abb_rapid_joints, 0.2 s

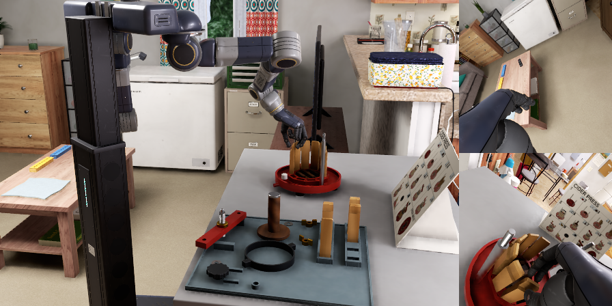R joints 36 89 -124 93 50 -77 130, 515 -263 155, 4 -1 -100, 56 -83 3, 19, tips 15 30 124, 23 64 126, 6 64 125, -10 40 63, -21 39 56. L joints 45 8 17 134 0 -110 -1, 238 450 255, 0 -9 -100, -48 -87 8, 96, tips 15 12 123, 21 -106 124, 4 -106 125, -13 -107 122, -28 -104 102. Torso joints 699. Base. Camera -802 -1464 715, 61 72 -32, 76 -65 -1
T_ROB_R: MoveAbsJ [35.7,88.6,-123.6,92.6,49.9,-76.7,129.9], vmax, fine, tool0;
T_ROB_R: g_MoveTo 18.7;
T_ROB_R: Set_thumb [14.8,30.2,124.3];
T_ROB_R: Set_index [23.4,64.0,125.6];
T_ROB_R: Set_middle [6.4,63.8,125.4];
T_ROB_R: Set_ring [-10.3,40.4,63.1];
T_ROB_R: Set_little [-21.3,39.1,56.5];
T_ROB_L: MoveAbsJ [45.4,8.5,17.3,134.4,0.5,-110.3,-0.7], vmax, fine, tool0;
T_ROB_L: g_MoveTo 96.0;
T_ROB_L: Set_thumb [15.1,12.0,123.1];
T_ROB_L: Set_index [21.1,-105.7,124.2];
T_ROB_L: Set_middle [4.0,-106.2,125.3];
T_ROB_L: Set_ring [-12.5,-106.9,121.5];
T_ROB_L: Set_little [-28.1,-104.4,102.2];
Set_torso [699.4];
Set_base [0.0,0.0,0.0];

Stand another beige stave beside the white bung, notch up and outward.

T_ROB_R: MoveAbsJ [38.0,91.8,-121.1,95.3,54.6,-81.2,131.0], vmax, fine, tool0;
T_ROB_R: g_MoveTo 18.8;
T_ROB_R: Set_thumb [14.8,30.0,124.3];
T_ROB_R: Set_index [23.1,63.6,125.6];
T_ROB_R: Set_middle [6.4,63.9,125.4];
T_ROB_R: Set_ring [-10.3,40.4,65.1];
T_ROB_R: Set_little [-21.3,39.2,58.0];
T_ROB_L: MoveAbsJ [45.5,9.5,17.3,134.6,0.3,-111.5,-1.0], vmax, fine, tool0;
Set_torso [695.8];
Set_base [0.0,0.1,0.0];
